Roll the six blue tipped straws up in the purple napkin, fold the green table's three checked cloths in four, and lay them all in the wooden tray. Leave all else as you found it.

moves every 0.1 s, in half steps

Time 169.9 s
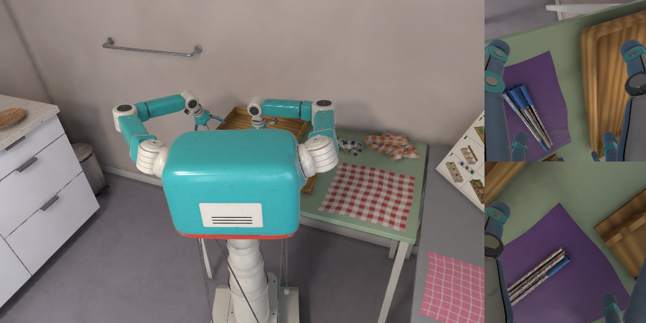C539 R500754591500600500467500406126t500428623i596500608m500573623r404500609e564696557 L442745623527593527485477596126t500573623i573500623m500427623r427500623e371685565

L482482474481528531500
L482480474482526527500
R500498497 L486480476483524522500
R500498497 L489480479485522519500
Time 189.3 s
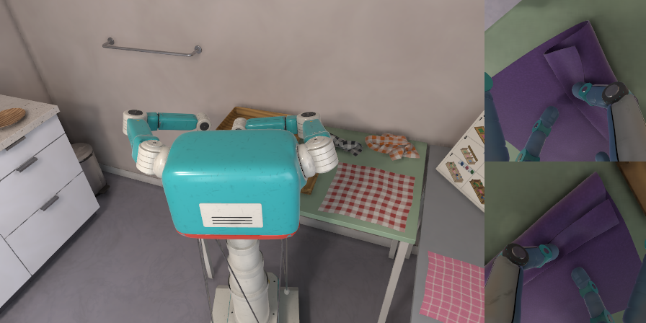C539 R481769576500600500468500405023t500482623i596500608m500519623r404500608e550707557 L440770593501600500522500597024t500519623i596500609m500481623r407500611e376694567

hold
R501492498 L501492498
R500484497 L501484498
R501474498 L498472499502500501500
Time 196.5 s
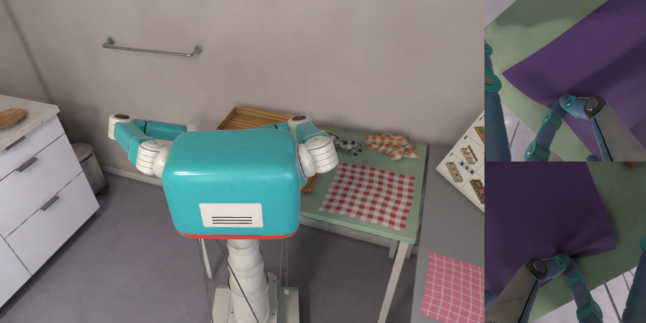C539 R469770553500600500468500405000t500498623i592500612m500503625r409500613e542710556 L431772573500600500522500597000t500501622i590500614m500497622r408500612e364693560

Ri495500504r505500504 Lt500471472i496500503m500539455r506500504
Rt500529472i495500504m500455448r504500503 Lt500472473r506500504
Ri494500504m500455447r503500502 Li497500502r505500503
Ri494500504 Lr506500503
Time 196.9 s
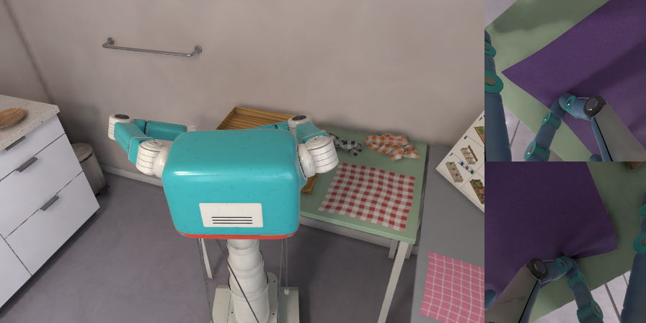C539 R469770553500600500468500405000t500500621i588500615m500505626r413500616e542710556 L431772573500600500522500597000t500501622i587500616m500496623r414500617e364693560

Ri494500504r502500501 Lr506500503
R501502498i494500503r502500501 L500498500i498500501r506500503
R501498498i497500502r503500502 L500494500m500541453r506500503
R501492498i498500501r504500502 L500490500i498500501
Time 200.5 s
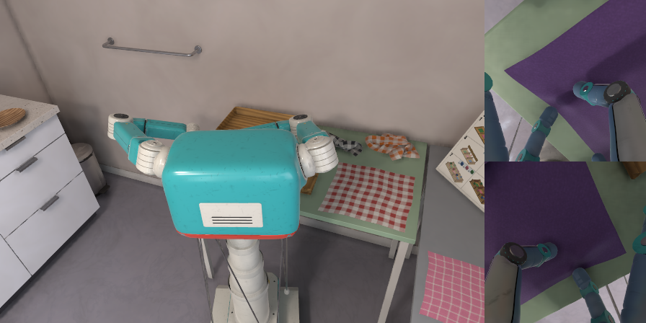C539 R470769555500600500468500405027t500480623i593500611m500520624r404500609e543709556 L431770573500600500523500597026t500520623i596500609m500480624r404500609e364692560

hold
Ri502500498
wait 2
R500500500i502500498
L500500497
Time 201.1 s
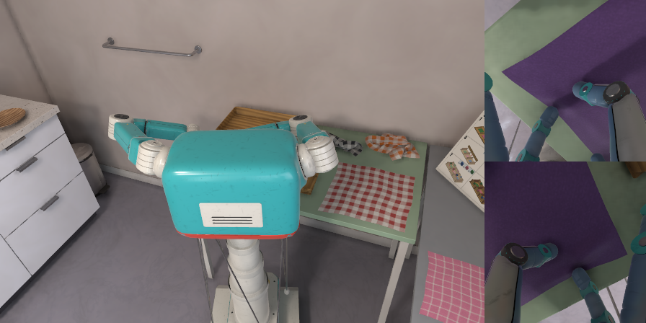C539 R470770555500600500468500405025t500481623i592500612m500519623r404500609e543709556 L431771573500600500523500597025t500520623i596500609m500481623r404500609e364693560

R501502498i502500498 L500502497
R500502497 L500504500
R500502497 L500502500
R500504500 L500502497
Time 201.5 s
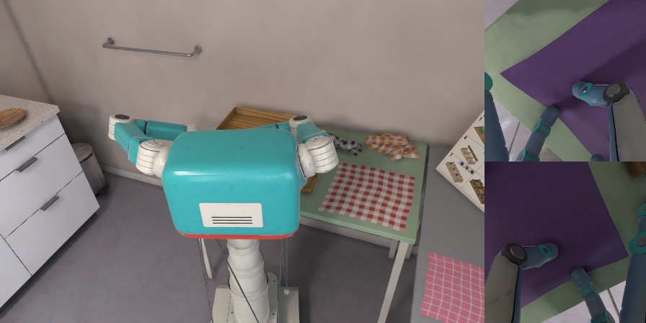C539 R470771554500600500468500405025t500481623i590500614m500519623r404500609e543710556 L431772573500600500523500597025t500519623i596500609m500481623r404500609e364693560

Rm500500501 L500504497
R501502498
Rt500501500i506500495m500498500 L498502499t500497499i499500501m500505498r501500501
Rt500506498i504500496m500493497r502500502 Lt500494497i497500503m500510496r503500503
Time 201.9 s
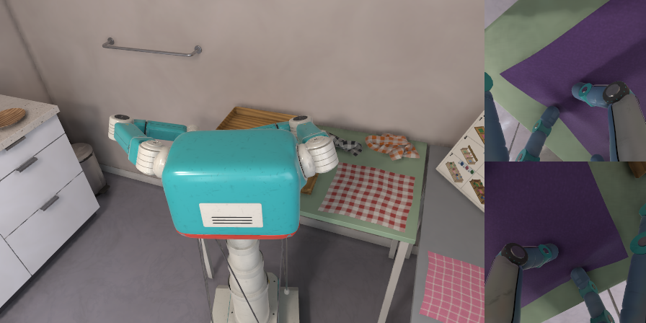C539 R470771554499600500468500405023t500481623i591500613m500518622r404500609e543710556 L431772573500600500523500597023t500518622i596500609m500482622r404500609e364694560

Ri500500499m500493497r505500504 Lt500491496i494500505m500513494r506500505
Rt500503499i496500503m500496499r506500505 Lt500494498i493500505m500509497r506500505
Ri495500504m500500501 Lt500499500i494500504m500502500r506500504
Rt500499501m500502501r504500503 Lt500508504i506500495m500488505r495500496
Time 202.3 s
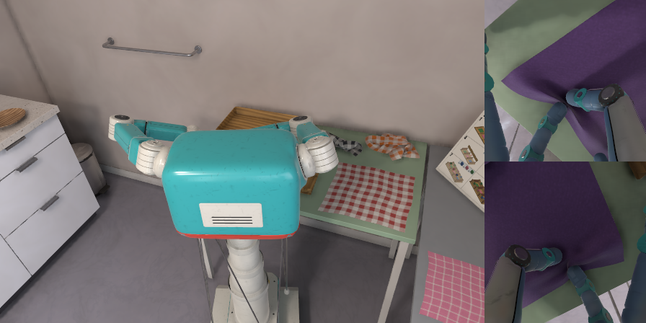C539 R470771555500600500468500405013t500486621i589500614m500512621r410500613e543710556 L431772573500600500523500597006t500512620i588500615m500492618r411500615e364694560

Rm500502501r502500501 Lm500488505
Rt500504499i500500499m500494498r500500499 Lt500501503m500498504
R502500501t500515492i499500500m500479487r501500501 L502502501i502500498m500501502
R502502504t500525482i497500502m500467472r504500503 L502502504t500497501m500502501
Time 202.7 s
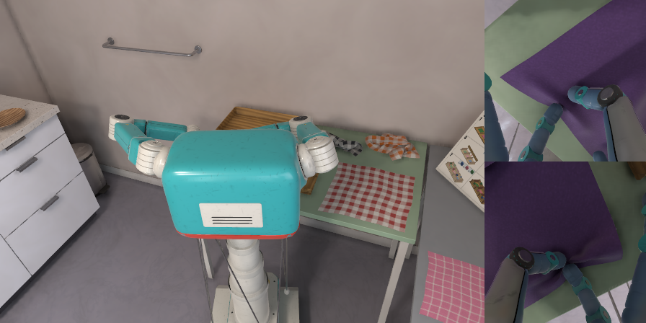C539 R471771555500600500468500405001t500491619i587500615m500506618r411500614e543710556 L431772574500600500523500597013t500513622i596500609m500487622r405500609e364694560

R502500507t500524481i496500503m500470470r506500504 L502504504t500497501m500503501
R502498507i495500503m500471472 L502502504t500497501m500503501
R501500506i494500503r505500503 L502502504t500497501m500503501
R502502504i494500503r506500503 L502502504t500497501m500504501
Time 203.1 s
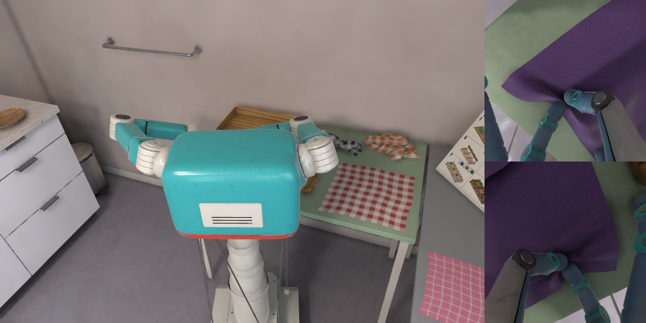C539 R471772556500600500468500405000t500493619i581500619m500505617r418500619e543710556 L432772575500600500523500597002t500507622i596500608m500492622r405500609e365694560

Rt500523481i495500503m500470471 L500502503t500497501m500504501
Ri496500502r504500502 Lt500496501m500504501
Ri497500502r504500502 L500504500t500495500m500499500
Rm500470470 Lt500494499m500500499
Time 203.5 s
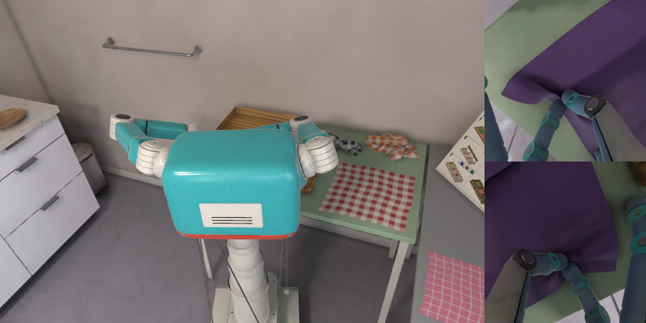C539 R471772556499600500468500405000t500494619i577500621m500504618r421500620e544710556 L432771575500600500523500597000t500504624i596500608m500492624r405500609e365693561

Ri498500501 L498504499t500488492i498500501m500518489
Rt500523480 Lt500478482i495500504m500534473r502500502
Lt500469469i495500504m500544453r505500504
L498502499i495500504r507500506
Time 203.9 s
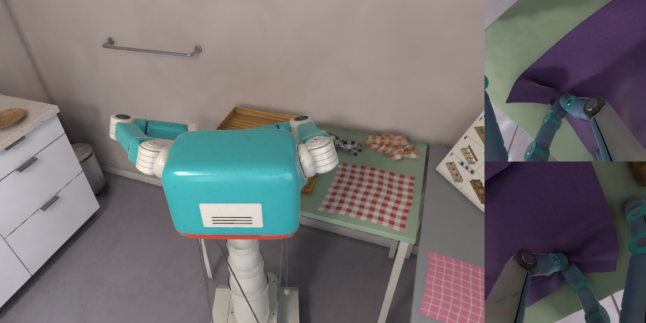C539 R471772556499600500468500405000t500494619i576500622m500505618r422500621e544710556 L432772575500600500523500597000t500501622i592500611m500497621r407500611e365694561

Lt500472472i495500504m500538457
Li494500504r505500504
Li494500504r504500503
Lt500471472i494500504
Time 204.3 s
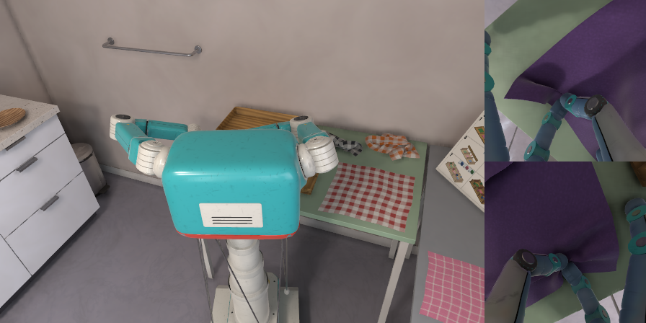C539 R471772556499600500468500405000t500494619i576500622m500505618r422500621e544710556 L432772575500600500523500597000t500502622i585500616m500497622r413500616e365694561

L500498500i494500503r502500501
R502498501 L500494500i494500503
R502492501 L502490501i494500503
R502486501498500499500 L502484501m500539456r503500502
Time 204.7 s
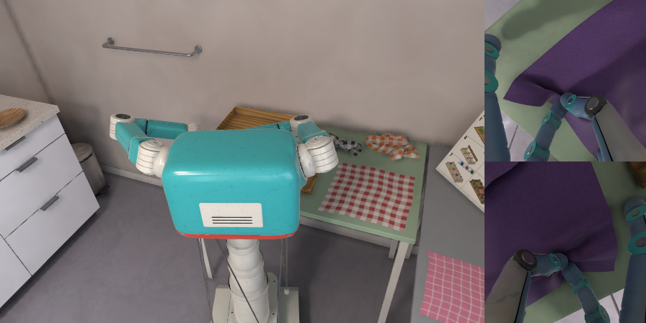C539 R471771557500600500468500405000t500494619i576500622m500504618r424500622e544710556 L432771575500600500523500597000t500502622i578500620m500496622r415500617e365693561

R500482500 L502480501500498500500i497500502r504500503
R502478501 L500478503i497500501r504500502
R502476504 L502478504i498500501r501500500
R502476507 L504478505r498500498
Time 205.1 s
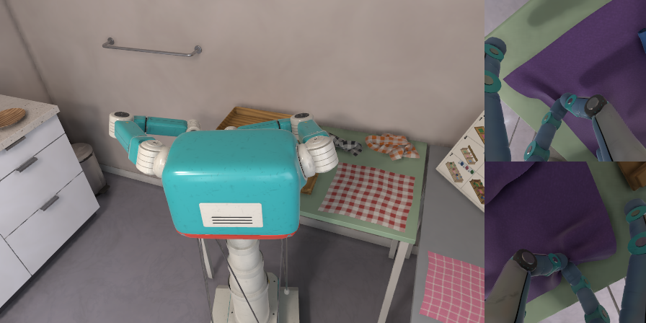C539 R472766558500600500468500405000t500494619i575500622m500504618r424500622e544708557 L432766576500600500522500597000t500502622i575500622m500496622r421500621e365691561

R502476504 L504478505
R502478504 L504480505
R502482504 L502482504t500472473i499500501m500538458r496500497
R502486504 L502484504t500477479i494500502m500532468r499500499
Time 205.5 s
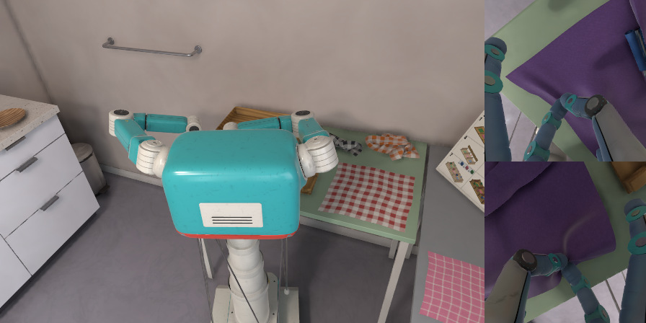C539 R472763559500600500468500405000t500493619i575500622m500504618r424500622e545705557 L433763577500600500522500597000t500503622i575500622m500496622r420500621e365689561

R502490501 Lt500483485m500526478r501500500
L501494498t500489491i494500502m500517487r501500500
R501496498 Lt500496496i494500502m500507495
Lt500500499i500500501m500500499r494500497
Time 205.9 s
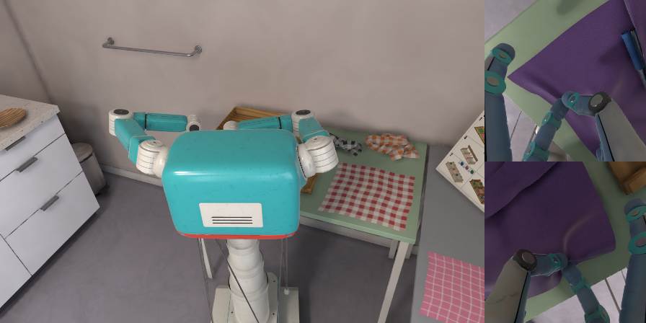C539 R473762559500600500468500405000t500493619i575500622m500504618r424500622e545705557 L433762578500600500522500597000t500505622i567500625m500496621r426500624e365688561

Li508500497r489500494
Lt500500499i508500497m500498500r492500495
Lt500516500i514500493m500488500r493500495
Lt500518500i518500489r493500495
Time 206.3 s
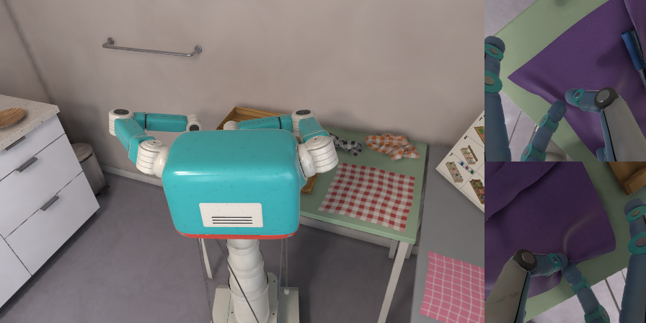C539 R473762559500600500468500405000t500493619i575500622m500504618r424500622e545705557 L433762578500600500522500597010t500514622i579500620m500490621r419500620e365688561

Lt500520501i517500489m500489500
Li515500488m500487502r493500495
Lm500486502r493500495
Lr493500495
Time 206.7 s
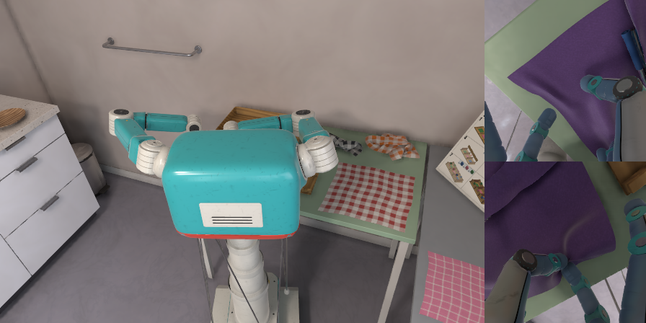C539 R473762559500600500468500405000t500493619i575500622m500504618r424500622e545705557 L433762578500600500522500597038t500529623i595500609m500477623r415500618e365688561

Lt500500501r493500495
Lt500499500i503500498r493500494
Lm500499500r493500494
Lt500499500r493500494
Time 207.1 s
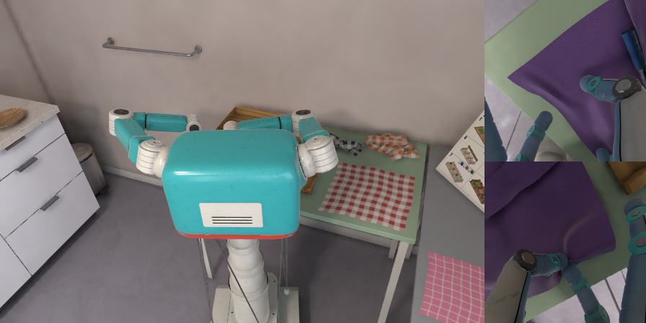C539 R473762559500600500468500405000t500493619i575500622m500504618r424500622e545705557 L433762578500600500522500597044t500529623i598500607m500471623r409500613e365688561

Lm500501500r493500494
Lr494500494
Lt500499500i499500501r498500498
L500500497t500495500i498500502m500505500
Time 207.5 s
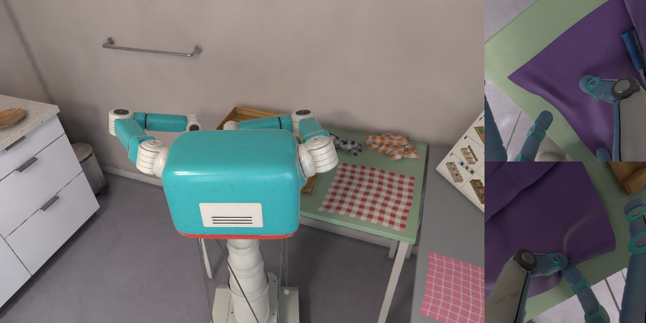C539 R473762559500600500468500405000t500493619i575500622m500504618r424500622e545705557 L433762578500600500522500597042t500528623i598500607m500472623r404500609e365688561

L499502494t500495500m500505500
L499504492t500495500m500505500r499500499
L499508489t500491497i498500502m500513495r500500499
L498510486t500499500i500500501m500502500r499500499
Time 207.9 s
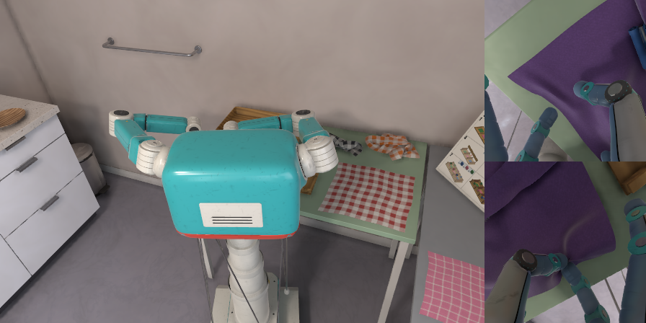C539 R473762559500600500468500405000t500493619i575500622m500504618r424500622e545705557 L433764576500600500522500598024t500519622i596500609m500482621r406500611e365689561

L499512484r497500497
L500514487r498500498
L499516492i501500499r497500497
L499516494
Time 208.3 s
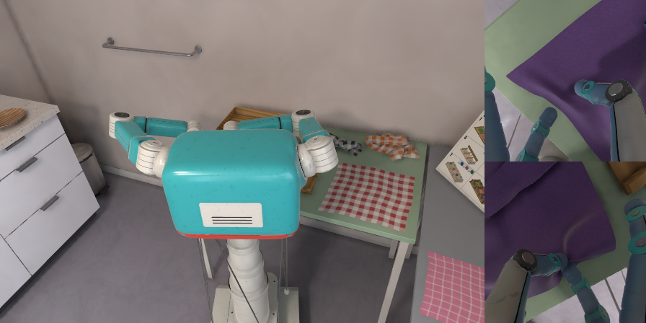C539 R473762559500600500468500405000t500493619i575500622m500504618r424500622e545705557 L432767574500600500522500597029t500522623i595500610m500479623r407500611e364691561

L498516496
L498512499
L500508500
L501504498
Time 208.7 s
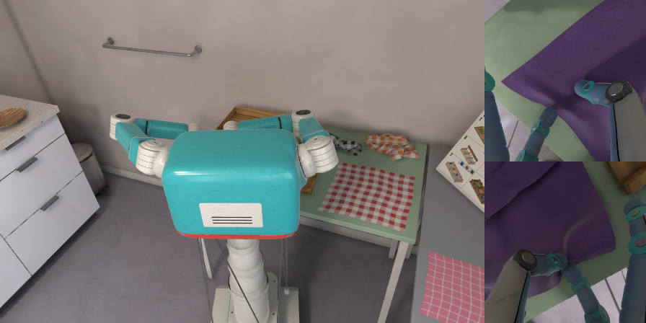C539 R473762559500600500468500405000t500493619i575500622m500504618r424500622e545705557 L432771574500600500522500597030t500522623i595500610m500479623r407500611e365693561

hold
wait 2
L498498499
L498500499
L500504497
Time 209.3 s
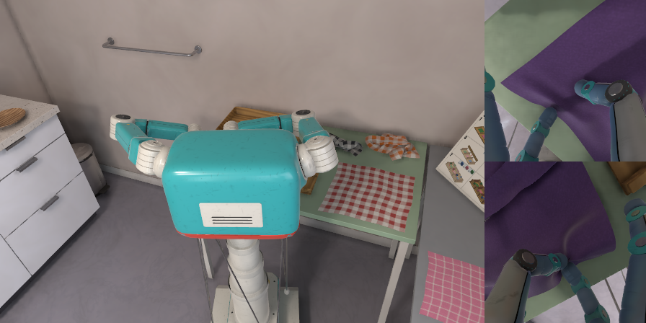C539 R473762559500600500468500405000t500493619i575500622m500504618r424500622e545705557 L432771574500600500522500597030t500522623i595500610m500479623r407500611e365694561

L501504498
L500504500
Lm500499500
hold
hold
Lm500499501
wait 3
Lt500502501
hold
Lm500498501
hold
Lt500501501i501500499m500499501r497500497
L500504500t500496501m500504501
L502504501t500496500
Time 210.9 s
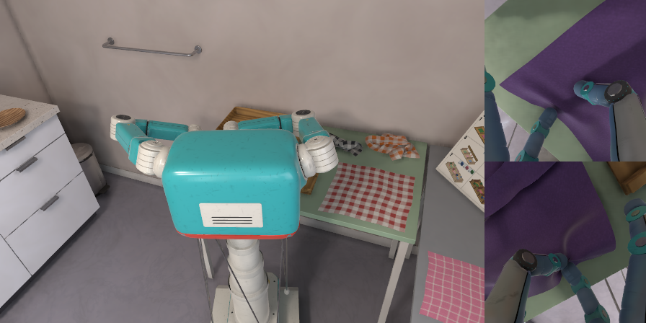C539 R473762559500600500468500405000t500493619i575500622m500504618r424500622e545705557 L432772574500600500522500597028t500520623i595500610m500479623r407500611e365694561

L502504501t500495500m500505500
L502502501t500495500m500505500
L500502503t500496500m500504500
L500502503t500496500m500504500
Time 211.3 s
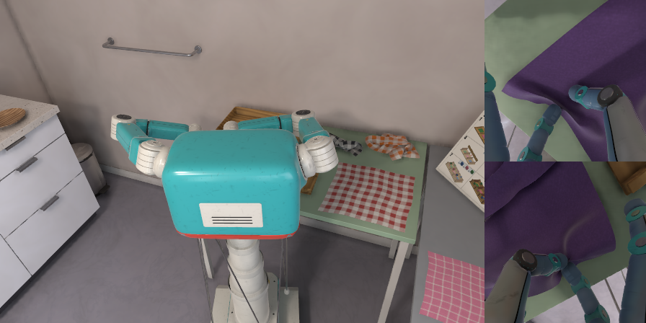C539 R473762559500600500468500405000t500493619i575500622m500504618r424500622e545705557 L433772575500600500522500597014t500514623i595500610m500486623r407500611e365694561

L502502501t500496500m500504500
L503502502t500496501m500504501
L502504501t500496501m500504501
Lt500496501m500504501
